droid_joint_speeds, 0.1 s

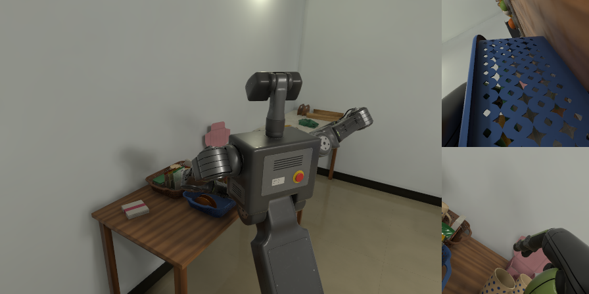R joints -29 105 -2 125 -53 -21 142, 467 -288 233, 51 25 -82, 74 35 57, 96, tips 15 -10 124, 24 103 125, 7 103 126, -10 41 66, -21 39 60. L joints 55 0 -114 83 -32 -83 35, 491 -85 79, 90 40 -21, -42 90 -11, 59, tips 15 -13 124, 24 -83 125, 7 -91 125, -9 -40 64, -21 -39 58. Torso joints 461. Base. Camera -735 580 830, 83 -42 -36, -44 -90 2

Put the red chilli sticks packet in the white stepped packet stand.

[0.00, 0.01, 0.00, 0.00, 0.00, -0.01, 0.00, 0.00, 0.000, 0.000, 0.000, 0.000, 0.000, 0.000, 0.000, 0.000, 0.000, 0.000, 0.000, 0.000, 0.000, 0.000, 0.000, 0.01, 0.05, 0.00, 0.10, -0.01, -0.04, -0.02, 0.41, 0.000, 0.000, 0.000, 0.000, 0.000, 0.000, 0.000, 0.000, 0.000, 0.000, 0.000, 0.000, 0.000, 0.000, 0.000, 0.000, 0.000, 0.000, 0.00]
